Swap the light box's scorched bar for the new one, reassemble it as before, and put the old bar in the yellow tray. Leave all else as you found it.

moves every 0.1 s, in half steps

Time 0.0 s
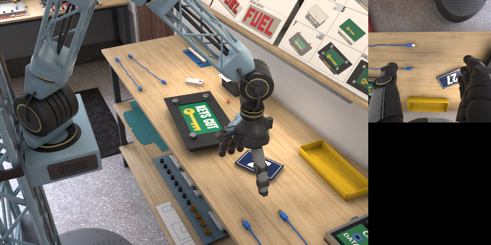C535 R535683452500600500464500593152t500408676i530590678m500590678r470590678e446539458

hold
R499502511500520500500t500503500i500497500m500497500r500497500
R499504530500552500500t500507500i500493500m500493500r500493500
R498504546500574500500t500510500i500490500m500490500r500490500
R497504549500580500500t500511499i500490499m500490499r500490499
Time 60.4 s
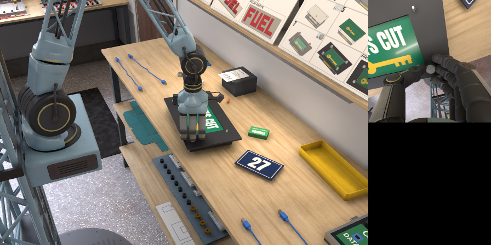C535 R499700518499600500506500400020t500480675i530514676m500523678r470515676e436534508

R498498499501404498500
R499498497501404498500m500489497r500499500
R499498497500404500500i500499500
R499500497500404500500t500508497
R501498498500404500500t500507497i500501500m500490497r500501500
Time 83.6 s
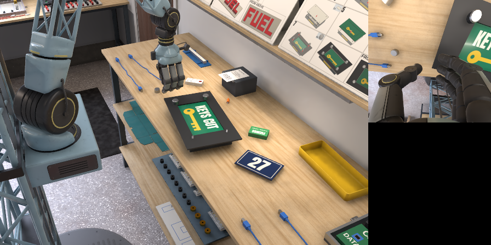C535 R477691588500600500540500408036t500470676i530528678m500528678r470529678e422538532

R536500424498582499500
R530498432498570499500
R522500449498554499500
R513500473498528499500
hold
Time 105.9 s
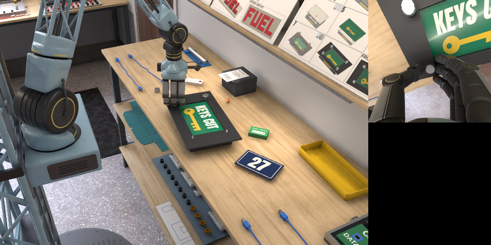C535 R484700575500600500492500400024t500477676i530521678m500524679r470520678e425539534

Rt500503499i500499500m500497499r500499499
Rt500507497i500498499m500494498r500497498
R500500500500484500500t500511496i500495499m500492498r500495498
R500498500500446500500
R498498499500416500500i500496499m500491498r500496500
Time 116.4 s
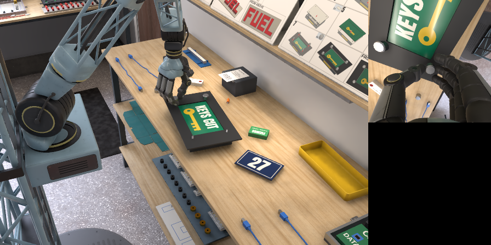C535 R484698575500600500421500439020t500479676i530519678m500522679r470517677e471552489

R500500500t500507498
hold
R500496500500502500500m500491498
R500480500500508500500r500499500
R498466504500516500500
R490470517500526500500m500490497
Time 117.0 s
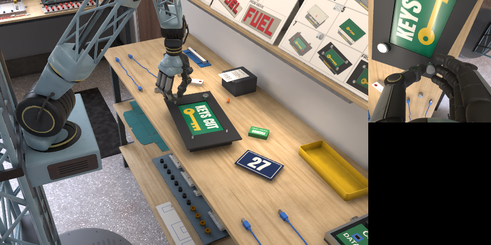C535 R484694575500600500417500444020t500480676i530517677m500523679r470516677e468550488

R482484538500536500500t500505498m500492497r500500501
R474494560500550500500r500501501
R463498573500560500500t500504499i500501501
R460500580500564500500t500503499r500501500
R461500583500566500500
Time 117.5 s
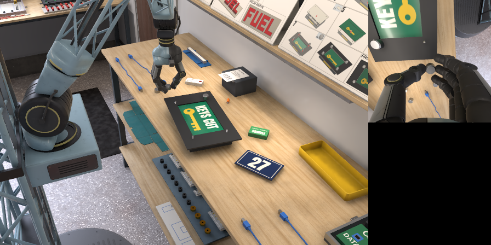C535 R476692591500600500401500489020t500480676i530518677m500523679r470516677e463547504

R460500580500566500500m500493498
R460500580500568500500
R460500585500568500500m500492498
R460500585500568500500t500504499e477512571
R457500586501570498500e474512569
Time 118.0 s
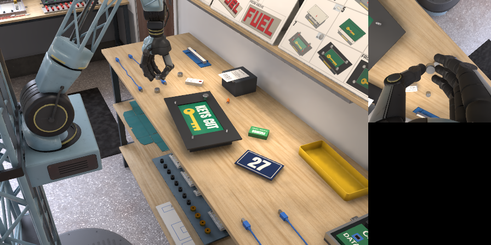C535 R464692614499600499414500551020t500479676i530519678m500523679r470517677e456549525

R457500586503572499500
R455500589502572501500m500493498
R456500592500574500500t500504499
R455500594501578498500
R452500597501580498500t500503499r500501500
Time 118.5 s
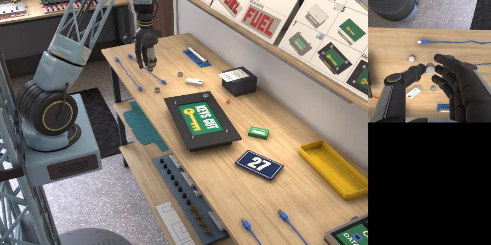C535 R452692639500600499468501595020t500479676i530518678m500522679r470517677e446554546

R452500597502580501500
R451502599502582501500i500501500m500494498
R450500600501582498500
R453508595501580498500t500504499m500493498
R461530577501574498500i500499500m500492498r500499500
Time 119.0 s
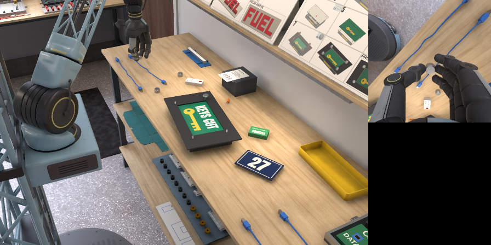C535 R438693665500600499543501590021t500479676i530519678m500522679r470518677e432564567

R476556551502570501500t500505499
R488580525502570501500
R499586506503562499500t500505498m500493498
R501568498503536499500t500503499i500501500r500501500
R502540496501512498500m500494498
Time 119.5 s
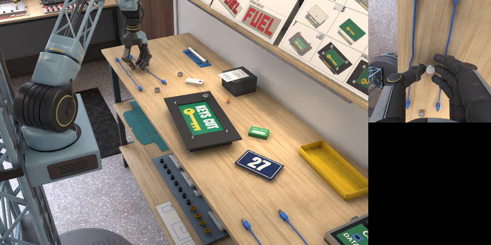C535 R435712673499600499584501554020t500479676i530518678m500522679r470517677e425575579

R502516496t500502499m500495498
R499504497502500501500
Rt500504499m500494499
Rt500506498i500499500m500492498r500499500
R500504500t500504499m500495499
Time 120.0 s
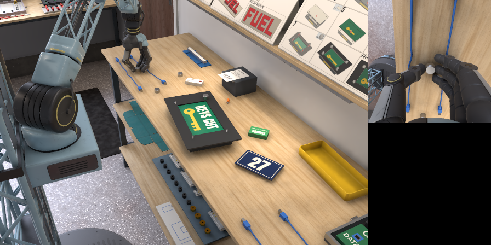C535 R435713672500600500585500553020t500479676i530519678m500522679r470518677e425575580

Rt500501500i500499500m500499500r500499500
Rt500499500i500501500m500501500r500501500
Ri500502500r500502500
Rt500498500i500503500m500502500r500503500
Rt500498500m500502500
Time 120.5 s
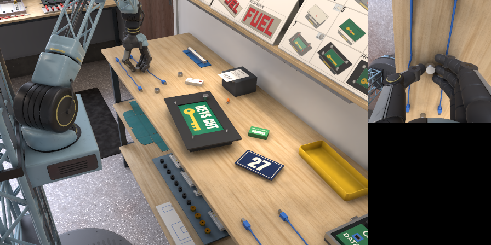C535 R435713673500600500585500553022t500478676i530520678m500523678r470519677e425575580

Rt500494500i500505500m500505500r500505500
Rt500490500i500506500m500508500r500507500
Rt500489500m500509500
Rt500490500m500508500r500505500
Rr500503501
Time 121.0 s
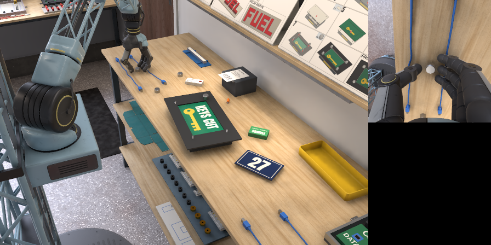C535 R435714673500600500585500553039t500468675i530526678m500531677r470526677e425575580

Ri500501501m500504501
Rt500502501m500497501
Rt500504499i500499500m500499500r500499500
Rt500510498i500496499m500496499r500497499
Rt500513496i500494498m500493498r500494498
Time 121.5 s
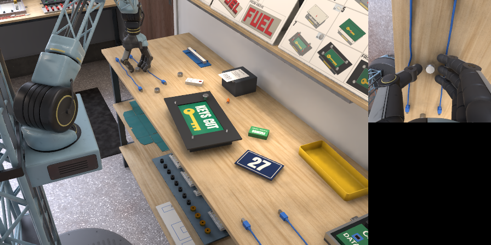C535 R435713673500600500585500553038t500470675i530526678m500531678r470526677e425575580

R499492497500502500500t500499501i500503501m500498501r500503501
R499466497500508500500i500506501r500506502
R501436498500518500500i500506501r500506501
R504412495499536502500i500502500r500502500
R513410486497548501500
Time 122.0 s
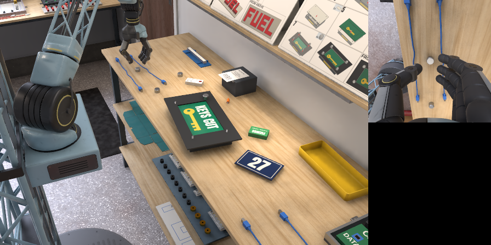C535 R436699672500600500594500534036t500470676i530529678m500529678r470529678e422569575

R529430467498548499500e493456459
R546458444500548500500e504458455
R566482425499554502500e508460455
R576494414499558502500e510462456
R579500409498560499500e509466458
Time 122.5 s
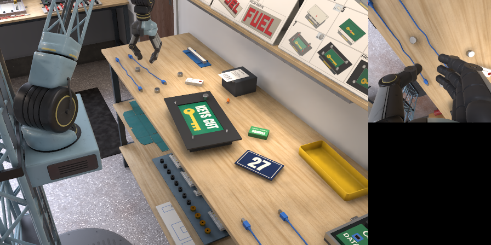C535 R452691654500600500599501484036t500469676i530529678m500529678r470529678e423557564

R581500408498562499500
R580500410498562499500
R580500410498560499500
R579500409498560499500
R579498409500562500500
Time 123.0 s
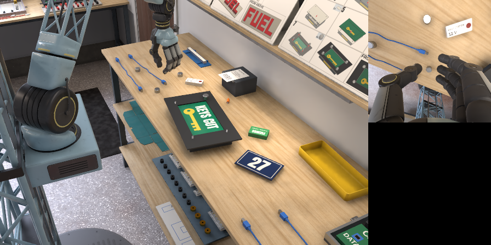C535 R471691632500600500577500437036t500469676i530529678m500529678r470529678e425550553

R579500409499562502500
R580500410497560501500
R580500410498560499500
R580500410498560499500
R579500409498562499500
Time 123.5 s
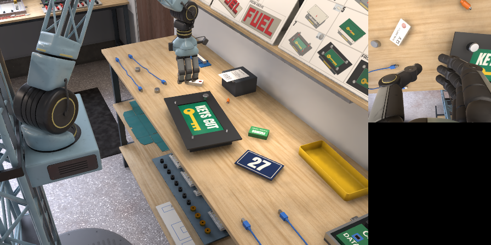C535 R493691608499600500529500404036t500469676i530529678m500529678r470529678e430547546

R579500409498562499500
R575500412498558499500
R569498420500552500500
R555500440500540500500
R537500460498528499500
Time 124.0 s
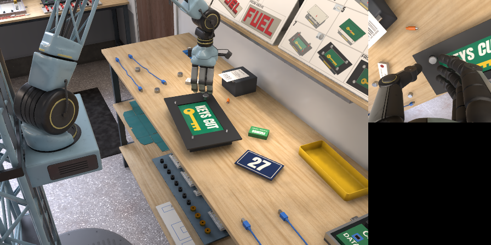C535 R513691586499600501479500402036t500469676i530529678m500529678r470529678e435547542

R515500483
hold
hold
hold
R500522500t500501500m500499500
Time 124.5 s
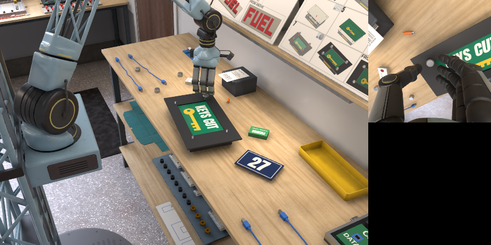C535 R515691584500600500473500404036t500469676i530529678m500529678r470529678e436548543

R500542500i500499500r500499500
R500546500
R500534500
R498518499
R500508500
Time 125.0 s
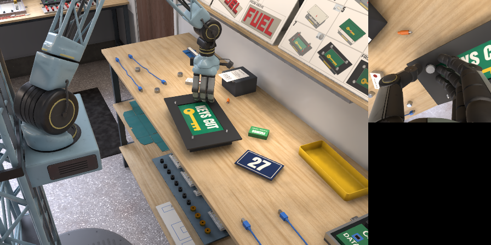C535 R515700584500600500473500404034t500470676i530528678m500528678r470528678e439551546

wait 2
R500502500m500499499
R500500500t500506499i500497500m500496499r500497500
Rt500512497i500494499m500493498r500494499
Rt500516495i500491498m500491498r500492498
Rt500514495i500492498m500492498r500492498
Rt500511496i500493498m500491498r500493498
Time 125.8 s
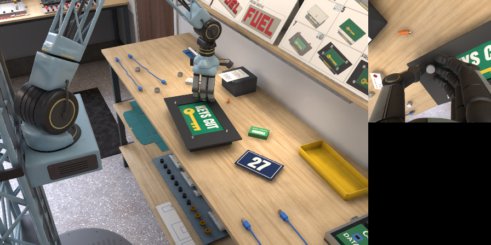C535 R515700584500600500473500404021t500480673i530520676m500524677r470520676e439551546

R499498497t500510497m500490498
Ri500497500m500489498
R499498497500494500500t500510497i500498500m500488497r500498500
R499500497500460500500i500498500
R498500499500420500500t500511496r500498500
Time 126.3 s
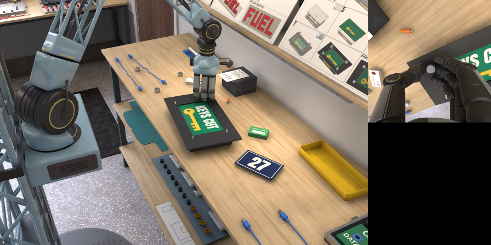C535 R515700584500600500479500402020t500480674i530516676m500524678r470516675e440551545

R499498497500402500500i500498500m500487497
R499500497500402500500t500511496
R499500497500404500500m500487496r500499500
R499500497502404501500t500512496i500499500r500499500
R499500497502402501500
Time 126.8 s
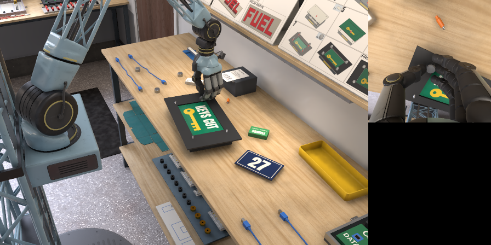C535 R514700584500600499569500428020t500481674i530514676m500524679r470514675e447549537

R499500497501402498500m500486496r500499500
R501500498501404498500i500499500e530498461
R501500498500404500500
R502500496500404500500
R501500498500404500500
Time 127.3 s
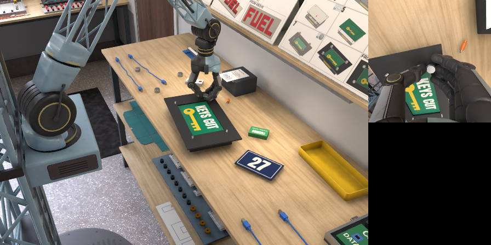C535 R514700583500600499599500511020t500481674i530513676m500524679r470513675e454549527

R503500499502404501500
R503500499502404501500t500510497i500501500
R503500499500404500500t500509497r500500501
R502500501500404500500
R502500501500404500500m500486496r500501501
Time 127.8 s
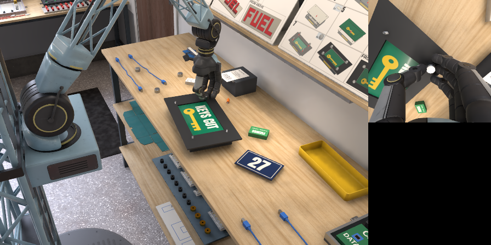C535 R514700583500600500552500585020t500480675i530513676m500524679r470513676e461550518

R502500501500404500500t500508497m500487496
R502500501500404500500t500507498i500501501m500488496r500501500
R502500501502404501500i500502501
R500500500502404501500t500507498r500501500
R500500500500404500500r500501500
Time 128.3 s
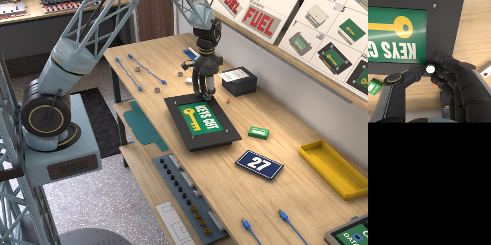C535 R514700583500600500464500593020t500480675i530515676m500523679r470514676e469553510

R500500500500404500500t500507498m500489497
R500500500500406500500t500506498r500501500e535522459
R500500500500406500500
R500500500502404501500m500490497
R500502500502404501500i500501500
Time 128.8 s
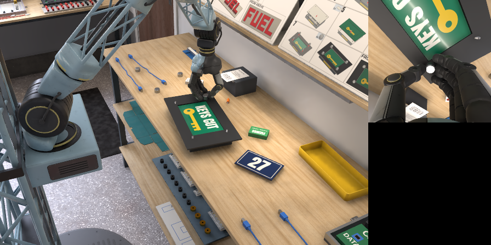C535 R515699583500600500404500529020t500479675i530515676m500523679r470515676e478559500

R500502500500404500500
R499500502500404500500
R499500502500418500500t500504499m500493498
R498500499500458500500t500501500m500498500
R498500499500498500500t500499500m500501500
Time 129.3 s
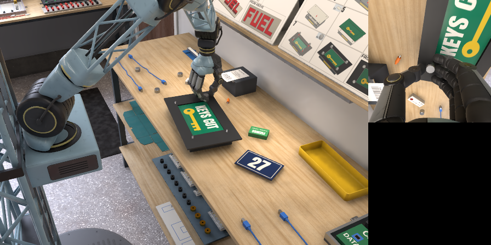C535 R515700584500600500410500457021t500479676i530516676m500523679r470515676e485565493

R499500497500522500500i500501500r500501500
R499502497500540500500t500499500m500501500r500502500
R498502499499566502500i500502500m500501500
R500500500500588500500t500497499i500504500m500504499r500505500
R500498500500596500500t500495500i500507501r500507501
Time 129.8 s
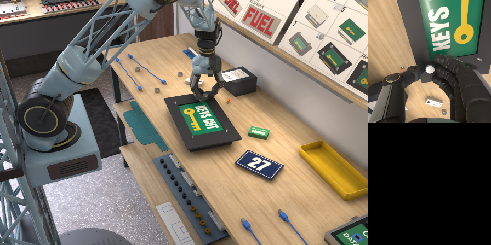C535 R515700583500600500400500505026t500476676i530518676m500525679r470518676e480561498

R498498499500596500500t500494499i500507501m500502499r500507501
R499500497500596500500t500497500r500505501e472478531
R498498499500596500500i500503501m500499500r500503501
R498498499500596500500i500502501r500502501
R500500500500596500500m500499500
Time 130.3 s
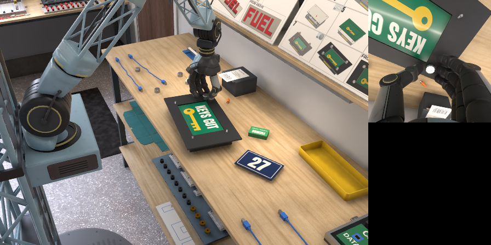C535 R514700583500600500443500582032t500472675i530525678m500527678r470525678e471554507

R498500499500596500500
R500498500500596500500
R497498501499596502500
R499500502500596500500
R500500500500596500500
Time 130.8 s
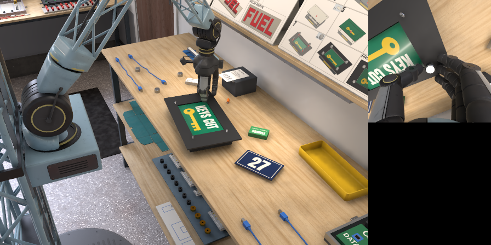C535 R514700583500600500522500598031t500472675i530525678m500526678r470525678e463551516

R497500501500596500500
R499500502500596500500
R499500502500594500500
R499500502500594500500
R500500500500596500500e478498527
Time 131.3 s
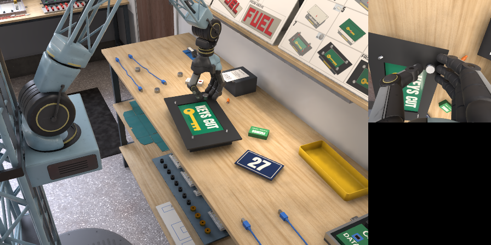C535 R514700583500600500594500534031t500472675i530525678m500526678r470525678e455549525

R500500500500596500500
R500500500499596502500
R501500503499596502500
R501500503498596499500
R500500500498596499500
